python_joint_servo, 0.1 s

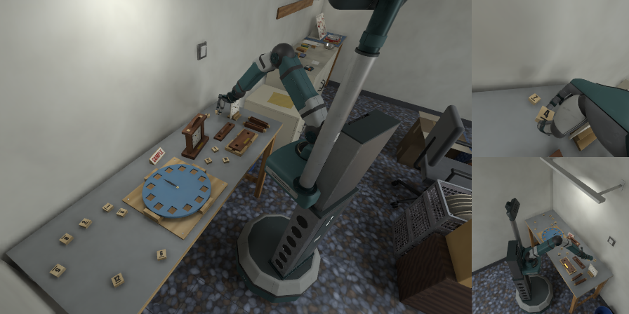R joints -3 46 97 -5 31, 709 64 94, 13 32 -94, 93 -36 1, 14, tips 15 25 124, 16 65 125, 7 44 63. Torso joints 650. Base. Camera -317 734 847, 56 -47 -68, -57 -81 9
arm.servo_j([-0.052, 0.796, 1.701, -0.087, 0.539])
arm.gripper.move(0.014)
arm.move_thumb(0.015, 0.025, 0.124)
arm.move_index(0.016, 0.065, 0.125)
arm.move_middle(0.007, 0.044, 0.063)
torso.move(0.650)
base.move(0.000, 0.000, 0.000)

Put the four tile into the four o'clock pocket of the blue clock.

arm.servo_j([-0.123, 0.707, 1.894, -0.183, 0.551])
arm.gripper.move(0.000)
arm.move_thumb(0.016, 0.035, 0.122)
arm.move_index(0.017, 0.057, 0.123)
arm.move_middle(0.007, 0.044, 0.064)
